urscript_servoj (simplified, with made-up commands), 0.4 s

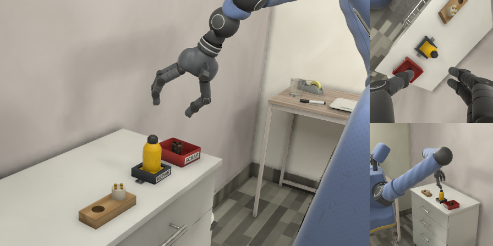R joints 137 35 -106 132 -67 9 138, 635 -57 217, 43 17 -89, 54 74 40, 80, tips 0 -52 176, 15 50 178, -15 50 178. Torso joints 460. Base. Camera -102 736 553, 62 -71 -34, -74 -67 7
servoj([2.3845, 0.6163, -1.8506, 2.2973, -1.1616, 0.1535, 2.4152])
rq_move(121)
set_thumb([0.000, -0.052, 0.176])
set_index([0.015, 0.050, 0.178])
set_middle([-0.015, 0.050, 0.178])
set_torso([0.460])
set_base([0.000, 0.000, 0.0000])

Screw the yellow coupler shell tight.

halt
